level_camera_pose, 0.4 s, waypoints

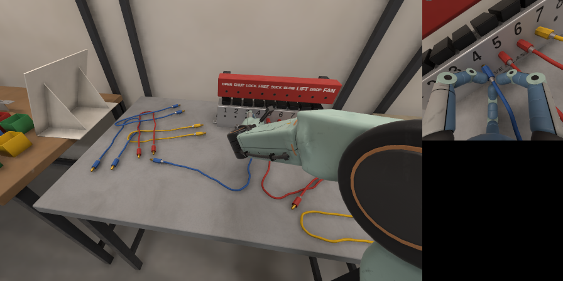R 185 406 556, 38 39 83, 40 74 -54, 16, tips 0 -19 133, 13 8 133, -12 7 133. Base. Camera 1318, 0 66 75, 100 0 0
R546602389538539583540574446016t500500500i500500500m500500500 B500500500

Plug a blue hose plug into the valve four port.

R546601390538540583540574446007i494496500m507495500
